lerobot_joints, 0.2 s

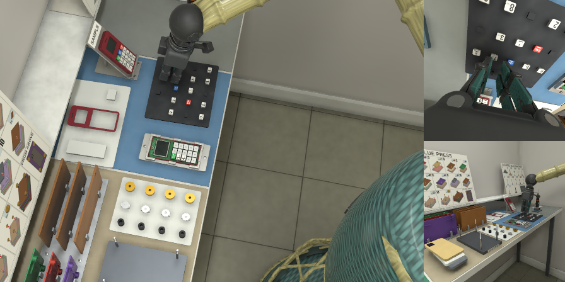R joints 99 29 68 99 90 63 -147, 779 -12 845, 13 11 -98, -60 80 1, 20. Torso joints 609. Base. Camera 158 548 2245, 26 -32 -91, -70 -71 5
{"j1.pos": 99.1, "j2.pos": 29.2, "j3.pos": 68.4, "j4.pos": 98.8, "j5.pos": 90.3, "j6.pos": 63.0, "j7.pos": -147.3, "grip.pos": 18, "t1.pos": 608.9, "forward.pos": 0.0, "left.pos": 0.0, "turn_left.pos": 0.0}

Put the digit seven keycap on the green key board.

{"j1.pos": 98.8, "j2.pos": 29.1, "j3.pos": 67.9, "j4.pos": 98.2, "j5.pos": 89.7, "j6.pos": 62.7, "j7.pos": -147.7, "grip.pos": 18, "t1.pos": 608.9, "forward.pos": 0.0, "left.pos": 0.0, "turn_left.pos": 0.0}
